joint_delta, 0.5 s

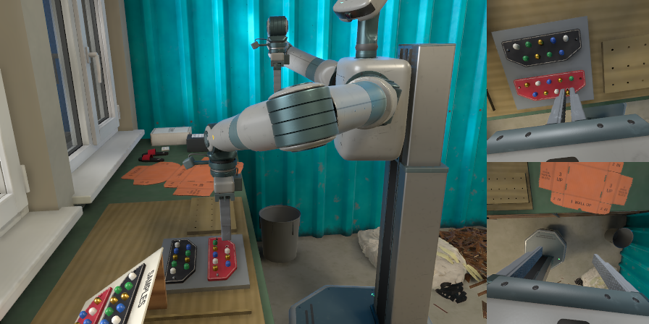R joints 111 57 -67 142 -51 104 -88, 324 -260 336, 0 0 -100, 0 -100 0, 128. L joints 104 66 -119 129 84 -74 72, 447 349 65, 0 0 -100, 17 -98 0, 11. Torso joints 635. Base. Camera 300 1240 537, 10 -95 -29, -99 -10 -3

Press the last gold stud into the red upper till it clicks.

L497498500499496501502489 B500500500
